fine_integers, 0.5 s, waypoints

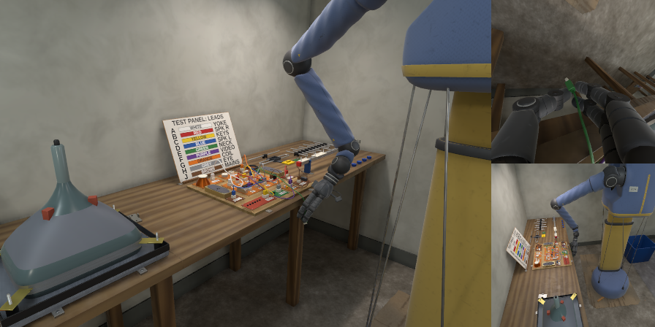R 34 -567 644, 58 -20 -79, 76 48 44, 2, tips 0 -15 176, 15 12 178, -15 8 177. Base. Camera 953 210 1232, -59 -75 -29, -79 61 0
3352,-56667,64383,13304,21054,2035,211,0,-1452,17603,1517,1180,17833,-1517,836,17719,0,0,0

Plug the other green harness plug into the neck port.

3360,-56594,64452,13304,21055,2034,0,0,-18,17028,1517,-193,17281,-1517,-80,17348,-16,-6,0
